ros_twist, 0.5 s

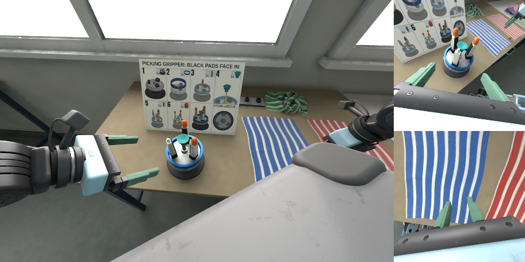R 230 -514 899, 18 -3 -98, -15 -99 0, 37. L 402 23 988, 20 -76 -62, -97 -25 -1, 108. Base. Head -25 50. Camera 192 -33 1282, 58 -27 -77, -42 -91 0

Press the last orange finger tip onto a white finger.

right_twist: {linear: {x: -0.154, y: -0.042, z: -0.034}, angular: {x: 0.00, y: 0.00, z: -0.02}}
right_gripper: {position: 0.037}
left_twist: {linear: {x: 0.000, y: 0.000, z: 0.000}, angular: {x: 0.00, y: 0.00, z: 0.00}}
left_gripper: {position: 0.108}
cmd_vel: {linear: {x: 0.000, y: 0.000}, angular: {z: 0.000}}
head: {pan: 0.00, tilt: 0.00}
